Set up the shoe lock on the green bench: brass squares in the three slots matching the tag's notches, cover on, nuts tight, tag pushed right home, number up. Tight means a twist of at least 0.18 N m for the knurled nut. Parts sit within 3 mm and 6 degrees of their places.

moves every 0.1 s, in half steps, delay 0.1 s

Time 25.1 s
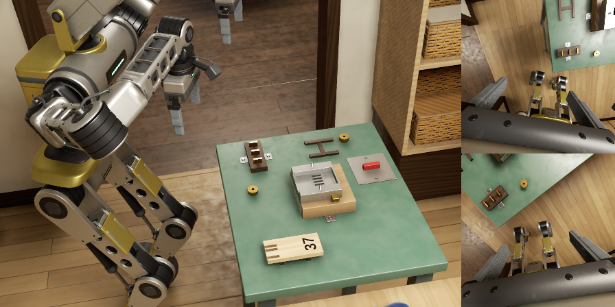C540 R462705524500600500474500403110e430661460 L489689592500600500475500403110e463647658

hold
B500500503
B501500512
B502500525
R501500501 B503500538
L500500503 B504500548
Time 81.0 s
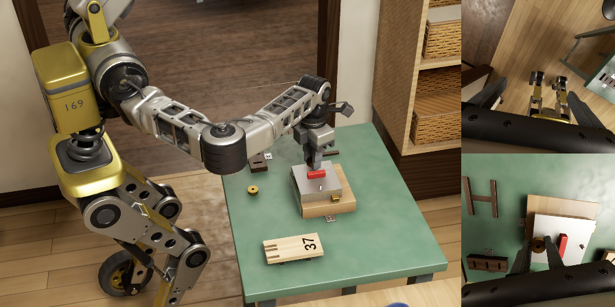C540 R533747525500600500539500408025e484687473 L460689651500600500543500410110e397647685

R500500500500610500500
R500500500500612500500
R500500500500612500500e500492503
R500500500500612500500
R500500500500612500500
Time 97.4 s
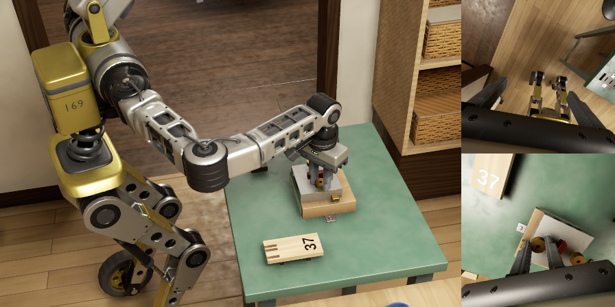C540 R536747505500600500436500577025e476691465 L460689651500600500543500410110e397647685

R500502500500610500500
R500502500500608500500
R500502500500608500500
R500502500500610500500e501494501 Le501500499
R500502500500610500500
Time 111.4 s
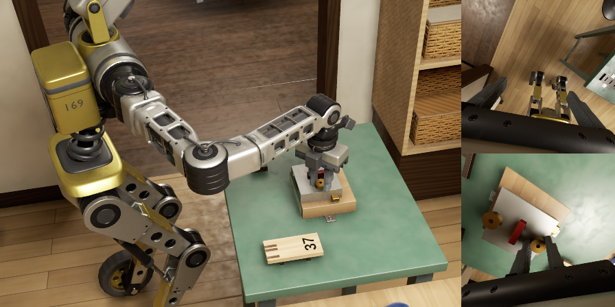C540 R536747505500600500579500439025e476693465 L460689651500600500543500410110e397646684

R500500500500408500507
R500500500500390500500
R500500500500390500500
R500500500500390500500
R500500500500388500500
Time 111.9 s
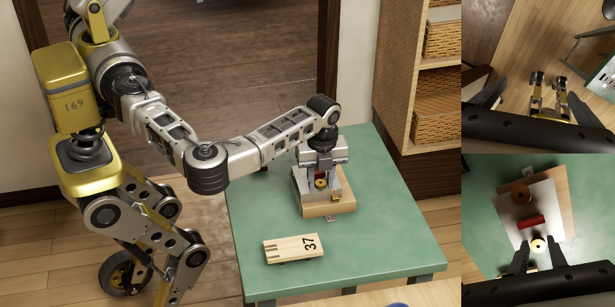C540 R536747505500600500598500518032e476693465 L460689651500600500543500410110e397646684

R501500501500388500500
R500500500500390500500
R500500500500390500500
R500500500500390500500
R500500500500388500500
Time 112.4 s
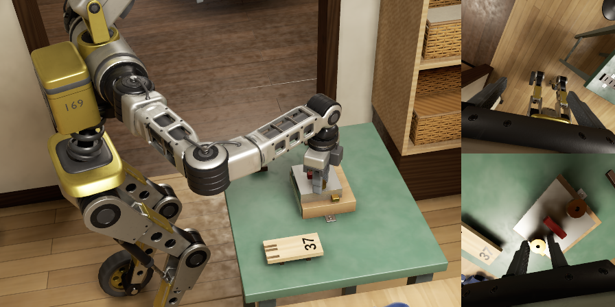C540 R536747505500600500535500593032e476693465 L460689651500600500543500410110e397646685

R500500500500388500500
R500500500501390499500
R500500500501390499500
R500500500500390500500
R500500500500388500500e501494501
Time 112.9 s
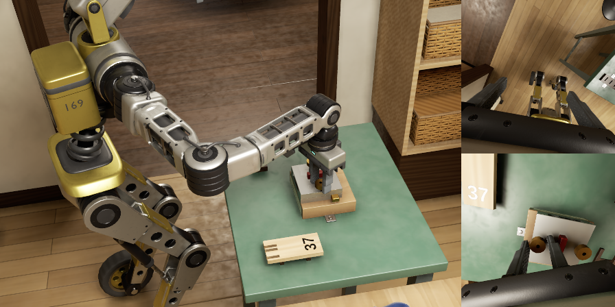C540 R536747505500600500438500579032e476693465 L460689651500600500543500410110e397646684

R500500500500388500500
R501500499500390500500
R500500500500390500500
R500500500500390500500
R499500499500388500500
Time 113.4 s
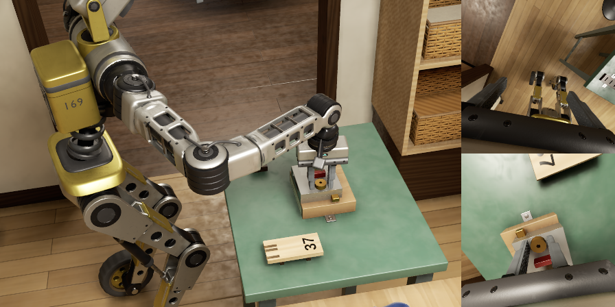C540 R536747505500600500401500488032e476693465 L460689651500600500543500410110e397645685

R500500500500388500500
R500500500500390500500
R500500500500390500500
R500500500500390500500
R500500500500390500500
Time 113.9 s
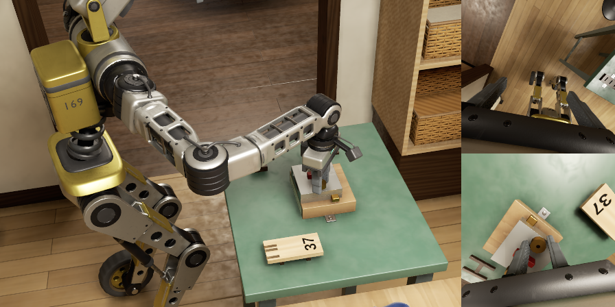C540 R536747505500600500459500409032e476693465 L460689651500600500543500410110e397645685

R500500500500388500500
R500500500500404500467
R500500500500480500500
R500500500500562500500
R500500500500604500500
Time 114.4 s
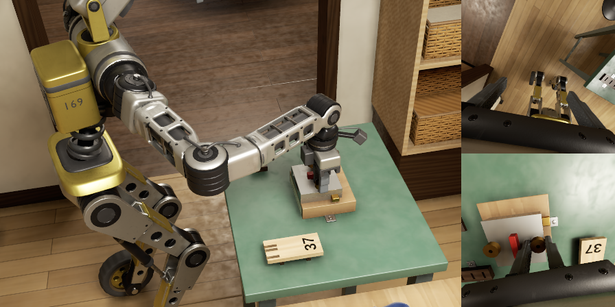C540 R536747505500600500516500401025e476693465 L460689651500600500543500410110e397645685

R500500500500612500500
R500500500500610500500e500492500 Le499500499
R500500500500610500500
R500500500500612500500
R500500500500612500500
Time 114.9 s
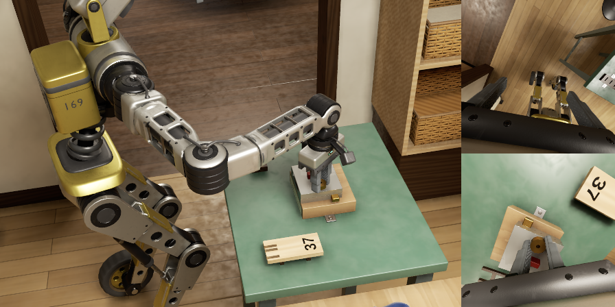C540 R536747505500600500424500435025e476692465 L460689651500600500543500410110e397645685

R500500500500610500500
R500500500500610500500
R500500500500610500500
R500500500500612500500
R500500500500612500500
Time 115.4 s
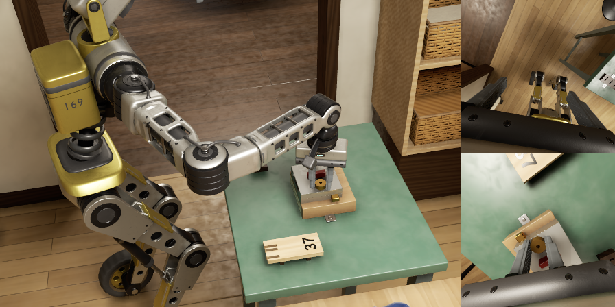C540 R536747505500600500405500531025e476693465 L460689651500600500543500410110e397645685

R500500500500610500500
R500500500500610500500
R500500500500612500500
R500500500500612500500
R500500500500610500500
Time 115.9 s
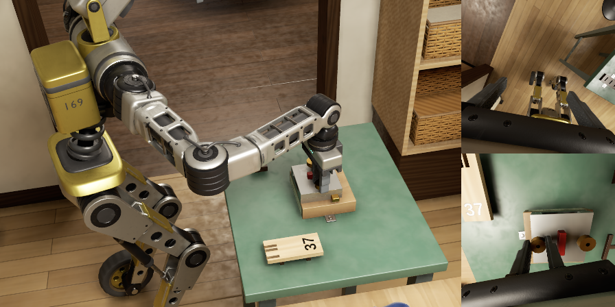C540 R536747505500600500478500598025e476693465 L460689651500600500543500410110e397645685

R500500500500610500500
R500500500500612500500
R500500500500612500500
R500500500500610500500
R500500500500610500500
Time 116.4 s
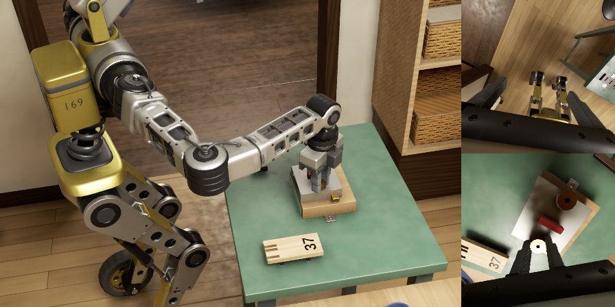C540 R536747505500600500572500569025e476693465 L460689651500600500543500410110e397645685

R500500500500612500500e500492500 Le499500499
R500500500500612500500
R500500500500610500500
R500500500500610500500
R500500500500604500500
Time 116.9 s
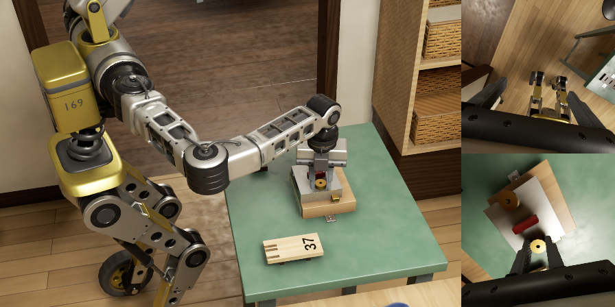C540 R536747505500600500597500474025e476693465 L460689651500600500543500410110e397645684

R500500500500566500500
R500500500500524500500
hold
hold
R500500500500456500510
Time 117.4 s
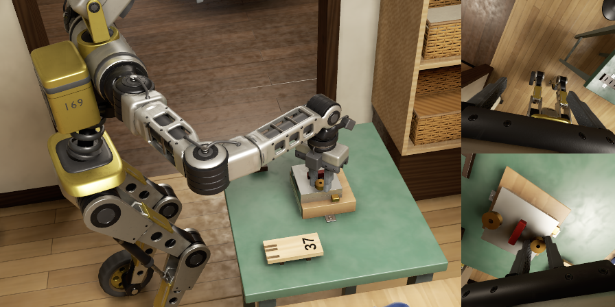C540 R536748505500600500579500439025e476693465 L460689651500600500543500410110e397645684

R500500500500412500507
R500500500500394500500
R500500500500392500500
R500500500500392500500
R500500500500392500500
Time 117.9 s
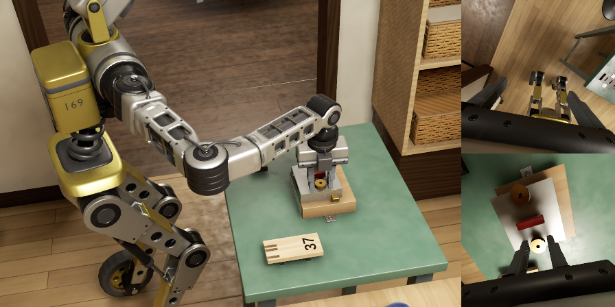C540 R536747505500600500599500516032e476693465 L460689651500600500543500410110e397645684

R500500500500392500500
R500500500500392500500
R500500500500394500500
R500500500500394500500
R500500500501392499500
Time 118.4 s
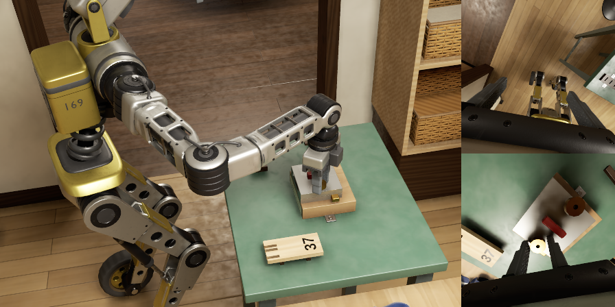C540 R536747505500600500541500591032e476693466 L460689651500600500543500410110e397645684

R500500500501392499500
R500500500500392500500
R500500500500392500500
R500500500500394500500e500492500 Le499500499
R500500500500394500500
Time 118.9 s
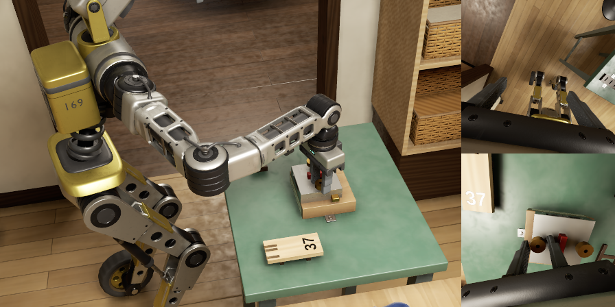C540 R536748505500600500445500583032e476694465 L460689651500600500543500410110e397645684

R501498499500392500500
R500502500500392500500
R500500500500392500500
R500500500500408500467
R500500500500480500500
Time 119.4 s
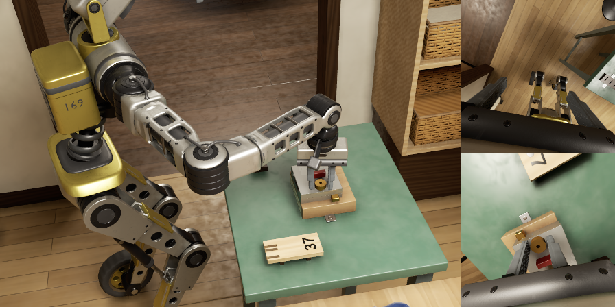C540 R536747505500600500400500500032e476693465 L460689651500600500543500410110e397645684

R500500500500560500500
R500500500500598500500
R500500500500606500500
R500500500500606500500
R500500500500606500500
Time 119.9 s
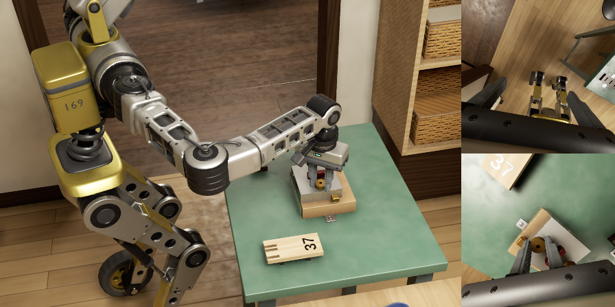C540 R536748505500600500418500557025e476693465 L460689651500600500543500410110e397645684

R500500500500606500500
R500500500500606500500
R500500500500606500500
R500500500500606500500
R500500500500606500500
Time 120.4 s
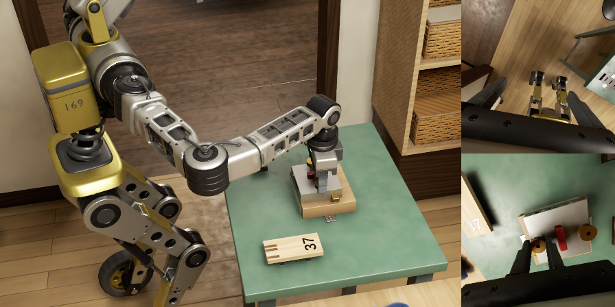C540 R536748505500600500502500600025e476693465 L460689651500600500543500410110e397645684

R500500500500606500500
R500500500500606500500
R500500500500598500500e501494501 Le501500499
R500500500500562500500
hold
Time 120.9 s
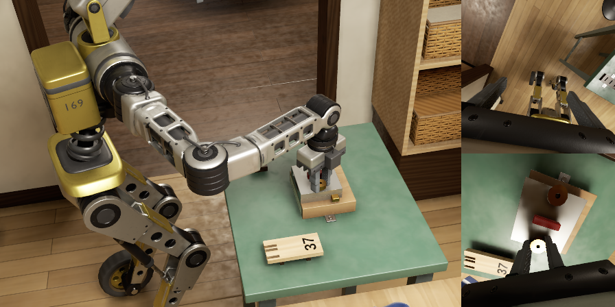C540 R536748505500600500581500559025e476693465 L460689651500600500543500410110e397645684

R500500500500504500500
hold
hold
R500500500500524500500
R500500500500548500500
R500500500500556500500
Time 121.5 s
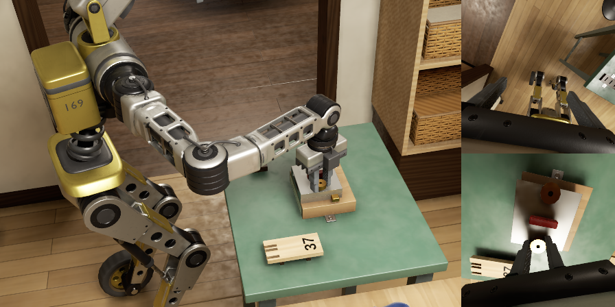C540 R536748505500600500587500549025e476693465 L460689651500600500543500410110e397645684

R500500500500558500500
R500500500500558500500
R500500500500556500500
R500500500500536500500
R501500499500516500500
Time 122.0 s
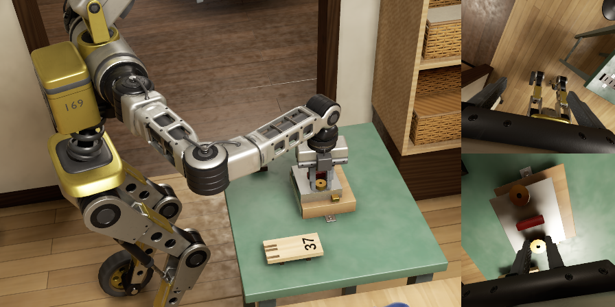C540 R536748505500600500600500500025e476693465 L460689651500600500543500410110e397645684

hold
hold
R500500500500502500510
R500500500500502500507
R500500500
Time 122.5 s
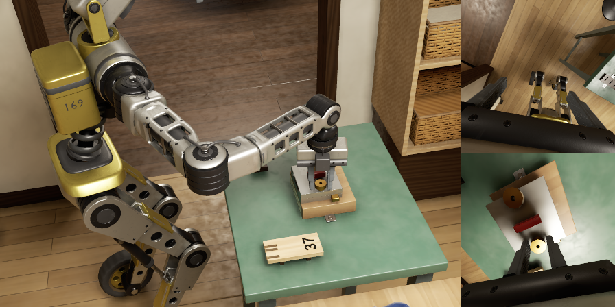C540 R536748505500600500600500494035e476693465 L460689651500600500543500410110e397645684

hold
R500500500500494500500
R500500500500486500500
R500500500500480500500
R500500500500480500500
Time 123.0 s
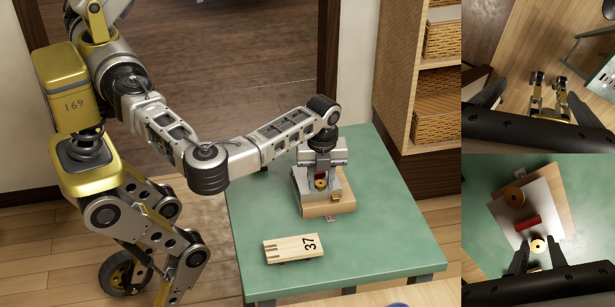C540 R536748505500600500600500498032e476693465 L460689651500600500543500410110e397645684

R500500500500484500500
hold
hold
hold
R500500500500500500467
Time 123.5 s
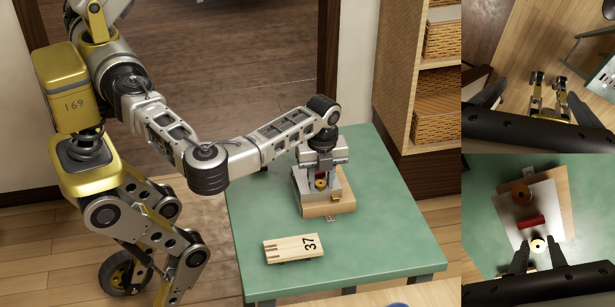C540 R536748505500600500600500509032e476693465 L460689651500600500543500410110e397645684

hold
hold
hold
R500500500500508500500
R500500500500520500500
R500500500500530500500
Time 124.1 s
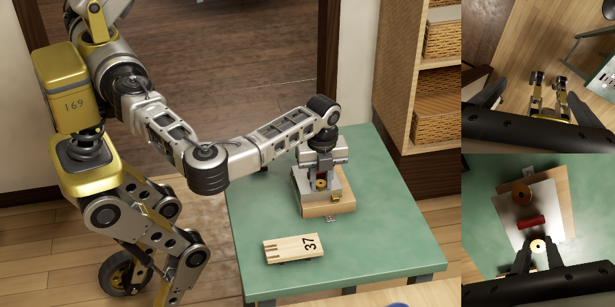C540 R536748505500600500600500508025e476693465 L460689651500600500543500410110e397645684

R500500500500536500500
R500500500500536500500
R500500500500534500500
R500500500500528500500
hold
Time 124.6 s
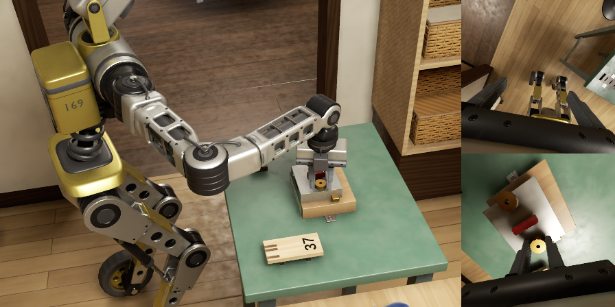C540 R536748505500600500598500479026e476693465 L460689651500600500543500410110e397645684

hold
hold
R500500500500500500510
hold
hold
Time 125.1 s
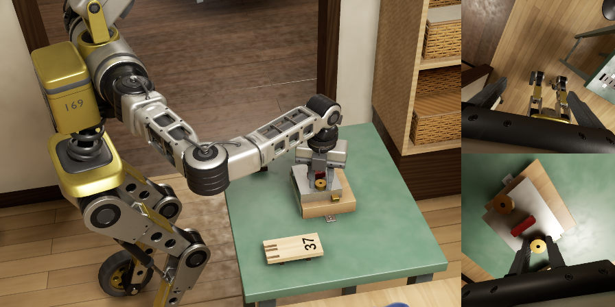C540 R536748505500600500596500473036e476693465 L460689651500600500543500410110e397645684

hold
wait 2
R500486500
R500472500500500500503
R498466504500492500500
R498466510500482500500
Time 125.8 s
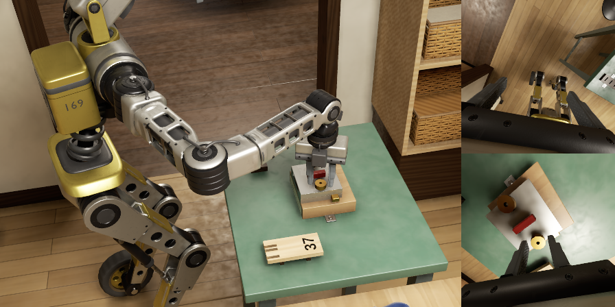C540 R536744505500600500597500474039e476693465 L460689651500600500543500410110e397645684

R498472521500472500500
R496484528500466500500
R496492534500464500500
R496494537500464500500e517494512
R495496535500464500500e515492513 Le503506503
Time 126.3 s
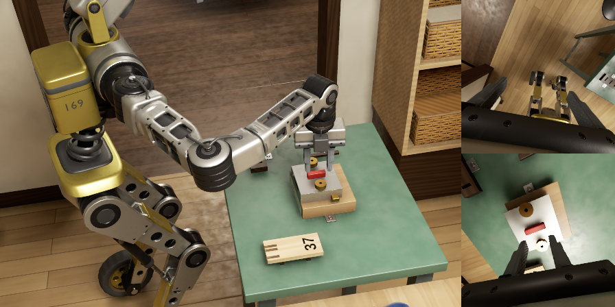C540 R535738512500600500600500502039e478692467 L460689651500600500543500410110e397645684

R495500535500464500500
R495504535500466500500
R495506535500466500500
R496510534500464500500
R498514530500466500500
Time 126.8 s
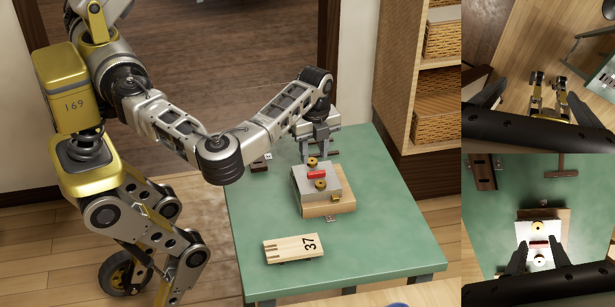C540 R534739521500600500594500535039e482692470 L460689651500600500543500410110e397646684

R498524521500472500500
R498534510500480500500
R498534504
R499528501
R500516500500500500500
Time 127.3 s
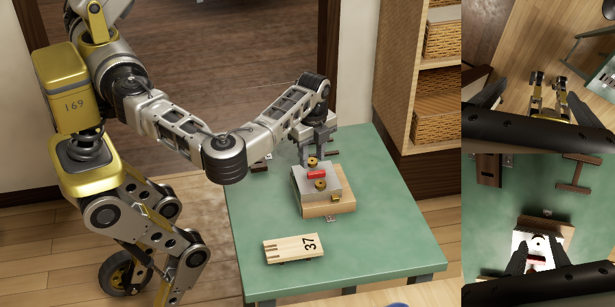C540 R533746525500600500586500552039e484693472 L460689651500600500543500410110e397646684

hold
hold
R500500500500500500461
hold
hold
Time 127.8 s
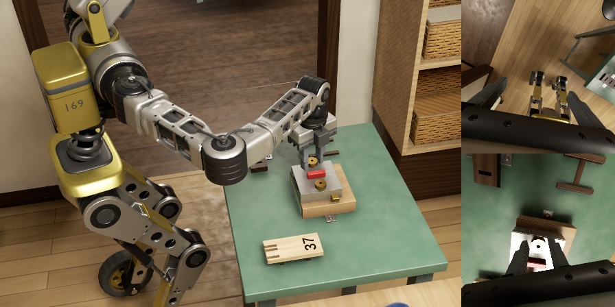C540 R533748525500600500586500552025e484693472 L460689651500600500543500410110e397646684

hold
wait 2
R500500500500516500500
R500500500500534500500
R500500500500542500500
R500500500500542500500
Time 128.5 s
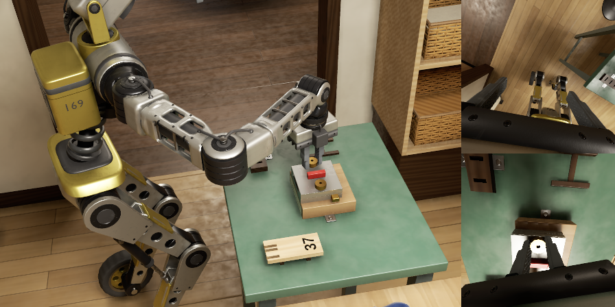C540 R533748525500600500592500538025e484694472 L460689651500600500543500410110e397646684

R500500500500542500500
R500500500500540500500
R500500500500528500500
hold
hold
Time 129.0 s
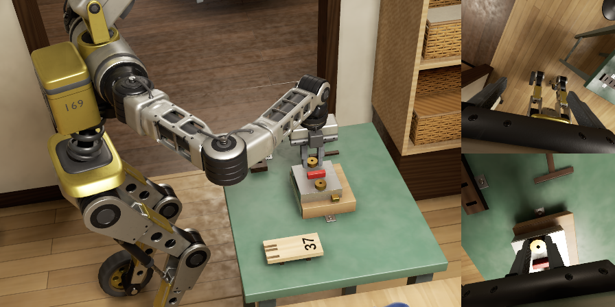C540 R533748525500600500600500510026e484694472 L460689651500600500543500410110e397646684

R500500500500502500510
hold
hold
hold
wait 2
R500486500
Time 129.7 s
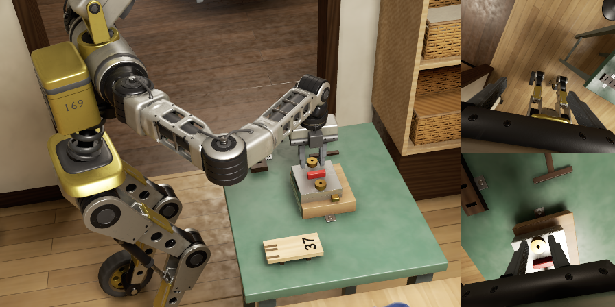C540 R533748525500600500600500509036e484694472 L460689651500600500543500410110e397646684

R500470497500496500540
R499452484500480500540
R496442466500462500538
R491454437500444500500
R488474413500432500500
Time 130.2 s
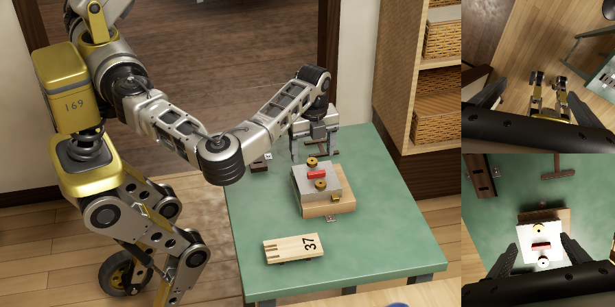C540 R533737520500600500596500528078e483692471 L460689651500600500543500410110e397646684

R484494400500428500500
R484508400500428500500
R485518402500428500500
R485524402499428501500
R485534405499426501500
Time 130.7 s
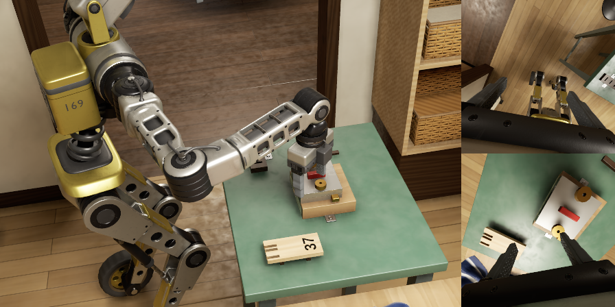C540 R529738494500600501558499581078e467692460 L460689651500600500543500410110e397646684

R486542409500426500500
R489552418500430500500e461504484 Le500498500
R491558432499434499500
R494552456499448499500
R497542479500464500500
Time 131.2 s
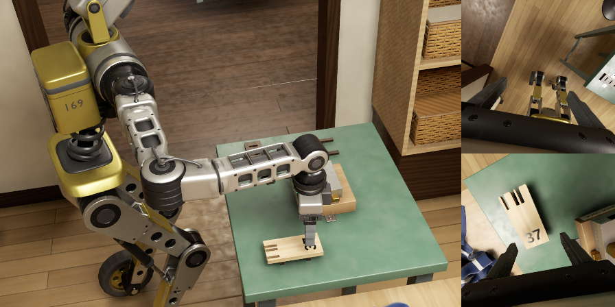C540 R525751472500600500499500600078e456692456 L460689651500600500543500410110e397646684

R499524493500480500500
hold
hold
hold
R500514500
